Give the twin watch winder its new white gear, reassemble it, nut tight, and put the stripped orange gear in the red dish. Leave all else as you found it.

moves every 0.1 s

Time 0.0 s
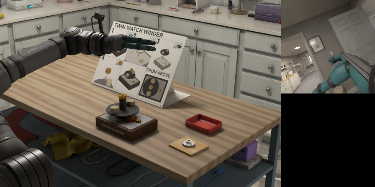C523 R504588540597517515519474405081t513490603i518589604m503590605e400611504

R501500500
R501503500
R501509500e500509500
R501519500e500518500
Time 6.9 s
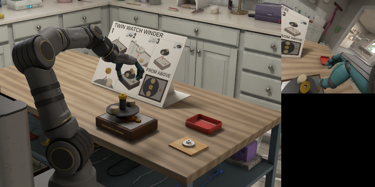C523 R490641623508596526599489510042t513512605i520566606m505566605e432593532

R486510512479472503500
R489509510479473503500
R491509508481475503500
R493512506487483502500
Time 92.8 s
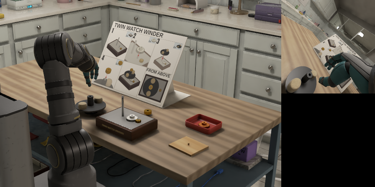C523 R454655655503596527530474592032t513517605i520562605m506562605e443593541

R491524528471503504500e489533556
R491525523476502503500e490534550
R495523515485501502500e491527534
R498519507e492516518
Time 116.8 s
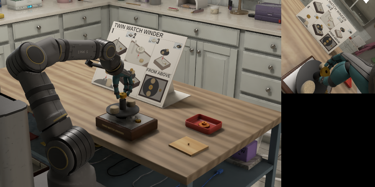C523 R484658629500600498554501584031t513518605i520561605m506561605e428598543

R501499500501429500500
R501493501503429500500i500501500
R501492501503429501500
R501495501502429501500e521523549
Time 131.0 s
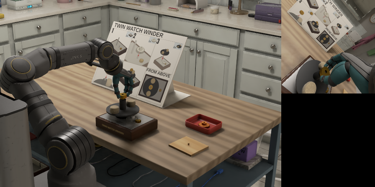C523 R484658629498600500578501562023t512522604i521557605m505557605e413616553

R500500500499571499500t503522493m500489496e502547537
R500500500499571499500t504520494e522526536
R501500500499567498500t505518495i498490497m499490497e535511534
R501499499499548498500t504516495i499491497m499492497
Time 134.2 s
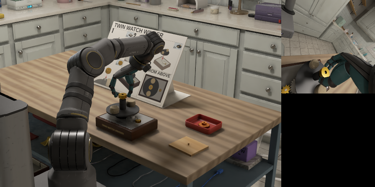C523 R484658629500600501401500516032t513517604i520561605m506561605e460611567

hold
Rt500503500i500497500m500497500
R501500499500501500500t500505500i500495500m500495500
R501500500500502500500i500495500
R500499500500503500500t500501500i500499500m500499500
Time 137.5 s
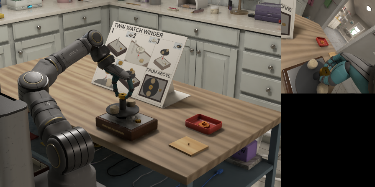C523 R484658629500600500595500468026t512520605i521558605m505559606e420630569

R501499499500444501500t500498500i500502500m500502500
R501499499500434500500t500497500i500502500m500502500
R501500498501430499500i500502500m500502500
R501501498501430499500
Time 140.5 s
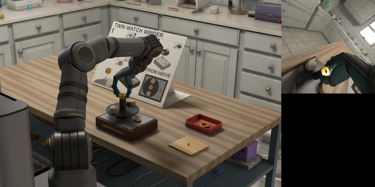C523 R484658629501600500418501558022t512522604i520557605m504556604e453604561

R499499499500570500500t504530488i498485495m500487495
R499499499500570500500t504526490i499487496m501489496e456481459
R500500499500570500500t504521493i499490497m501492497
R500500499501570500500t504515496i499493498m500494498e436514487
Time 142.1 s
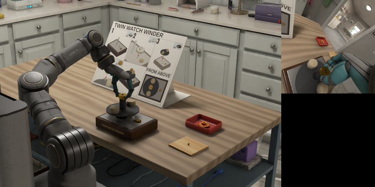C523 R484658629500600500593500464023t512522604i520558605m506557605e421630569

Rt504516495
hold
R501499500500499500500t502508498i500495499m500496499
R501499500500498500500t499500500i501500500m501500500
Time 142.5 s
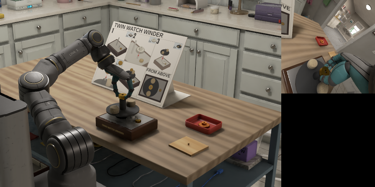C523 R484658629500600500593500464023t512522604i520558605m505557605e421630569

R501499500500485500500t500499500i500501500m500501500
R501499501500463500500t500499500i499502500m500502500
R501499500500444500500t500498500i499502500m500502500
R501499499501434500500t500497500i500503500m500502500
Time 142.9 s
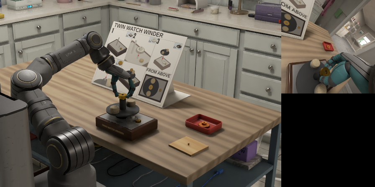C523 R484658629499600500600501497028t512520604i520560606m506560606e415626563

R501500498501431500500i500502500m500502500
R501501498500430499500
R501502498500430499500
R501503499500430500500e575435458
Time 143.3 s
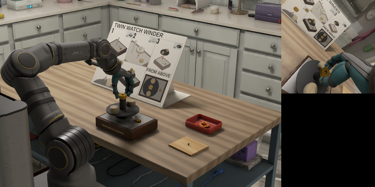C523 R484658629500600499570501571032t512517604i520562606m506562606e421604546

R502502499500430500500
R502499500501430500500m500499500
R501495501502430500500
R501493501503429501500
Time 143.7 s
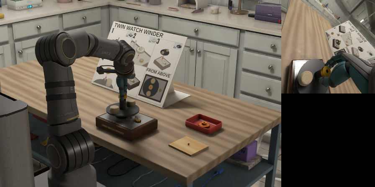C523 R484659628501600498496502600032t512517604i520562606m506562606e446592540

R501496501502429502500e523522548
R501498500501429502500e519534559
R501500500500429502500
R501501499500429502500e527548556
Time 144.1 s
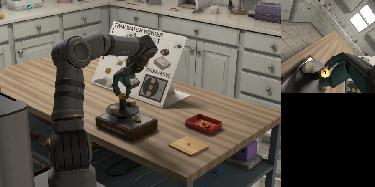C523 R484657629502600500423501564032t512517604i520562606m506561606e453601557

R501502498499441502500
R501503497499463502500
hold
hold
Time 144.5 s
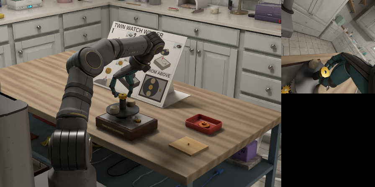C523 R484658629500600501401500517032t512517605i520562606m506561606e460611568

hold
hold
hold
R501499500500501500500t500503500i500496500m500496500
R501499500500502500500t500505500i500494500m500495500
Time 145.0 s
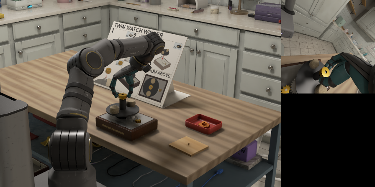C523 R484658629500600500401500516031t512517605i520561606m506560606e460611568

R500499500500503500500t500505500
R500500499500508500500t501508498i500495499m500495498
R501500499500526500500t503525491i499488496m499488495
R501500500500546500500t505538482i498481493m499482491
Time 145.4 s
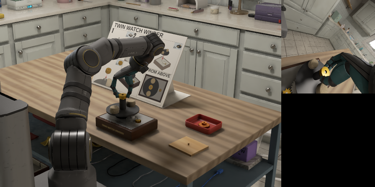C523 R484658629500600500406500534022t512522604i520557605m505556605e458609567

R500499499500561500500t505533485i498483494m499485493
R500499499500568500500t504532486m499485493
R500499499500570500500t504528489i497486495m499487494
R500499499500570501500t503522493i497489497m500490497
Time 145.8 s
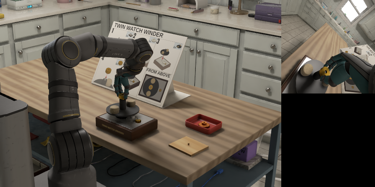C523 R484658629501600499448501586022t511522604i521556605m505556605e445599554

R500500500500570500500t504516495i498492498m500492498
R500500499500570500500t504512497i499494499m500494499e438515486
R500499500501570499500t503509498i499495499m500495499
R500499500501570499500t502506499i499496499m500496499
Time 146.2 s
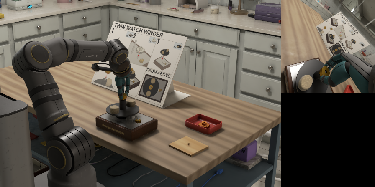C523 R484658629499600499538502593023t512521604i520557606m505557606e427601547

R500498500501570499500t502505499m500497499e438571528
R500499501501570499500t502508498i499495498m500496498
R499500501500570499500t503513497i499493498m500494498e481564536
R500501500499571499500t503517496i498490498m500491497e505541534
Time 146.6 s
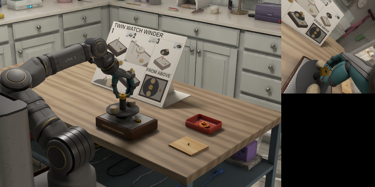C523 R484658629498600500589501545024t512521604i520557605m505557605e411624557

R500500500499571499500t504523493i498488497m499488496e524521534
R501500500499567499500t504523492i498487496m499488495e535510533
R501499500499548498500t504520493i498488496
R501499500499526499500t503517495i499490497m500491496
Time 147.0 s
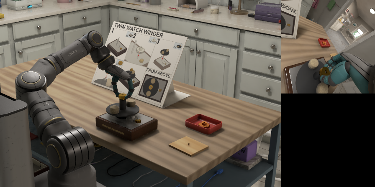C523 R484658629500600500595500468022t512522604i520557605m504556605e419629568

Rt503515496m501492497
Rt503514496i499491498
Rt503513497i498492498m500493498
Rt503512497i498493498m500494498
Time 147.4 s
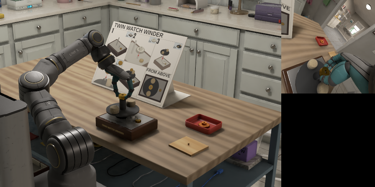C523 R484658629500600500593500464023t512522604i520557605m505557605e421630569

R501500500500499500500t501506499i499496499m500497499
R500500500500498500500t500501500i501500500m500499500
R500499500500485500500t500499500i501501500m500501500
R501499500500464500500t500499500i500501500m500501500
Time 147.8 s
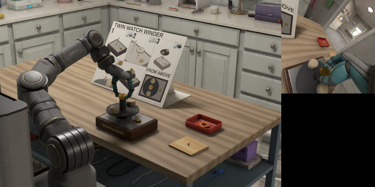C523 R484658629500600500596500472026t512520605i521559606m505558606e420629569

R501499500500445500500t500498500i500502500m500502500
R501500499500435500500t500497500i500503500m500502500
R501500498500431499500t500497500m500503499
R501501498500430499500
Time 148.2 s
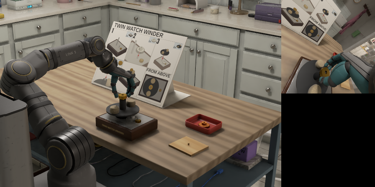C523 R484658629499600500593501536031t512518605i521561606m505561606e414617555

R502501498501430499500m500501500
R501503499500431500500
R501503500500431500500
R501499500501431500500i499500500
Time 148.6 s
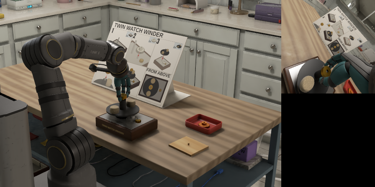C523 R484660629500600498537502593033t512517605i521562606m505562606e436594540

R501494500502431500500
R501493500502430501500
R501496501502430501500e521521547
R501499501501430502500e517533559
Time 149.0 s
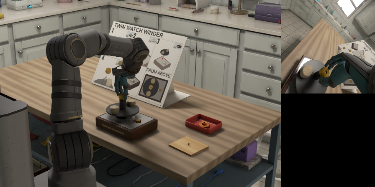C523 R484658629502600499449502586033t512517605i520562606m505562606e450594546

R501500500501430502500e518543563
R501501499500429502500
R501502498499442502500
R501502498499464502500
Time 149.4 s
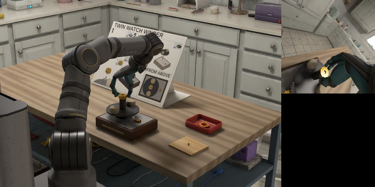C523 R484658629501600501404501528033t512517605i520562606m505562606e457608565

hold
R500500498499495501500
R501500499
hold
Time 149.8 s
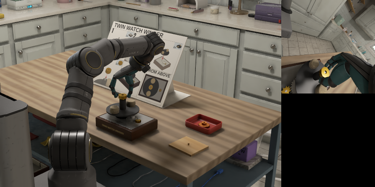C523 R484658629500600500402500520033t512517605i520562606m505562606e460611567

hold
R501500499500501500500t500503500i500497500m500496500
R501499499500502500500t500506500i500494500m500494500
R500499499500503500500
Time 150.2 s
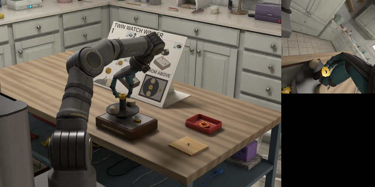C523 R484658629500600500402500521026t512520605i520558606m505558606e460611567

R500499499500507500500t501506499i500497499m500497499
R500500499500523500500t502520494i499491497m500491496
R501499500500541500500t504532487i498486495m500486493
R500499499500554500500t504530488
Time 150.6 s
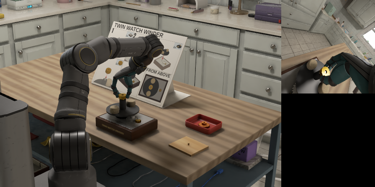C523 R484658629501600500413501550022t512522604i520557605m506556605e456607564

R500499499500559500500i498486496m499486495
R500499499501560500500t504527489m499487495
R500499499501560500500t503524491i499489497m499489496
R500499499500560500500t503520494i499491498m500491497
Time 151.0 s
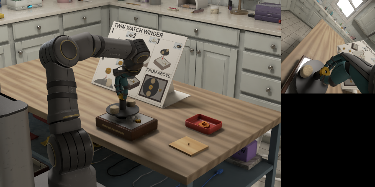C523 R484659629501600500466501594022t512522604i520556605m505556605e444598551

R500500499500560501500t503515496i499493499m500493498
R501500499500561500500t503512497i499494499m500494498
R500499500501557500500t503509498i499495499m500495498
R500498500501541499500t502506499i499496499m500496499
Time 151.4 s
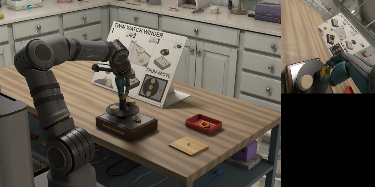C523 R484659629499600499533501594023t512522604i521557606m505557605e429599546

hold
Rt502509498i499495498m500495498
Rt503511497i499494498m500494498
hold
Rt503516496i498492498m500492497
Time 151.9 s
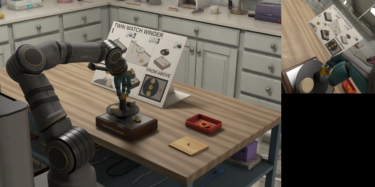C523 R484658629500600500544500590023t512522604i520557605m505557605e422603547

R501499499500502500500t504524491i498487496m500488495
R501499499500503500500t505528489i498485495m500486494
R501499500500507500500t505529489m500485494
R501499500500510500500t505528489i497485495
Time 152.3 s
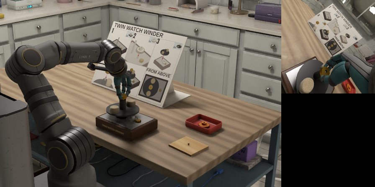C523 R484658629500600500547500588022t512523604i521557605m505557605e421604547

R500499500500513500500
R500499500500515500500
R501499499500515500500
R501499499500516500500
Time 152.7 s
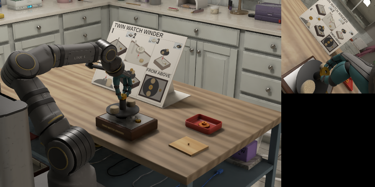C523 R484658629500600500561500580022t511522604i520557605m505557605e417609549

R501499499500515500500e486520510
R501499499500516500500
R501499499500516500500
R501499499500516500500t509528488
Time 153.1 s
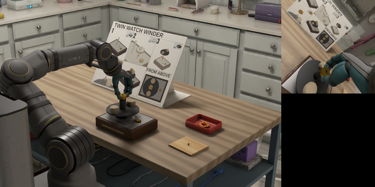C523 R484658629500600500572500569022t510523604i520556605m506557605e412616552

R501499499500514500500
R501499499500510500500
R501499499500507500500
R501499499500506500500
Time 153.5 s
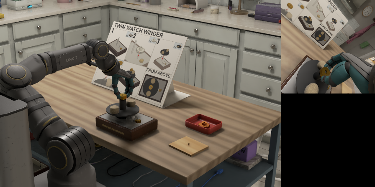C523 R484658629500600500582500557022t509523604i520557605m506557605e411620554

R501499499500506500500
R501499499500506500500t511529488
R501499499500506500500
R501499499500506500500
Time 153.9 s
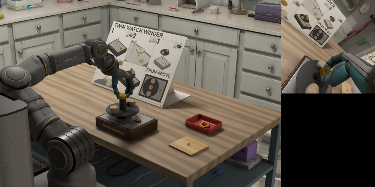C523 R484658629500600500585500552022t510523604i520557605m506557605e410621555

R501499499500506500500
R501499499500506500500
R501499499500506501500
R501499499500506501500t512529488i498485495m498484493
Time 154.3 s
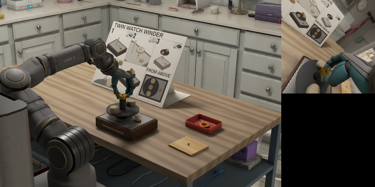C523 R484658629500600500589500546022t510523604i520557605m506557605e410623556

R501499499500505500500
R501499499500505500500
R500499500500506500500
R500499500500506500500
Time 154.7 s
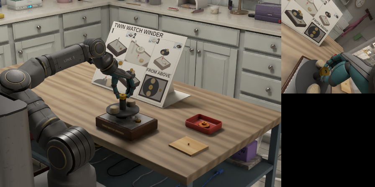C523 R484658629500600500591500541022t511523604i520557605m505556605e410624557

R500499500500506500500
R501499500500506500500
R501499500500508500500t513529488i497484495m500485494
R500499500500511500500
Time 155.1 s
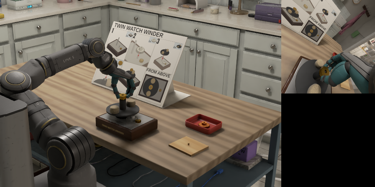C523 R484658628500600500594500535021t510523604i520556605m504555605e410626558

R500499500500514500500
R500499500500515501500e504504506
R500499501500514501500
R500499501500511501500
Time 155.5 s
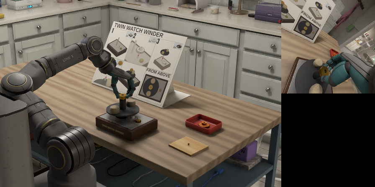C523 R484658628500600500598500520021t509523604i520557605m504555605e411628560

R500500501500508500500
R500500501500507500500t515529487m500487494
R500499501500506500500e503498502
R500499501500506500500
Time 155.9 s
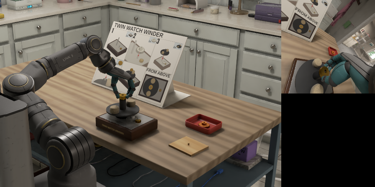C523 R484658628500600500599500513020t508523604i520557605m505555605e412629562

R500499501500506500500t517529487i497483494
R500499501500506501500e504497502
R500499501500506501500
R500499502501506501500
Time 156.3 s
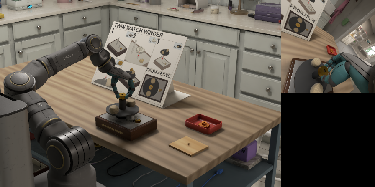C523 R484658628500600499600500507019t510523604i520557605m505553604e412628562

R501500503500506500500t514529487i497482494m500494498
R501499502500506500500m500498500
R502499502500507500500
R502499502501511500500
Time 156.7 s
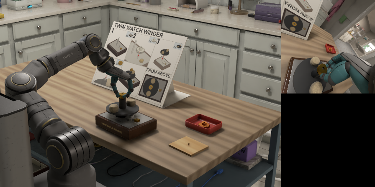C523 R484658628500600500600500500013t516527603i518558605m505547602e413629563

R502500503500513500500t508523489i500482494m500496498
R502501503500515500500e511502510
R502501503500515500500e512497508
R503500502500516500500t506522490m500500499
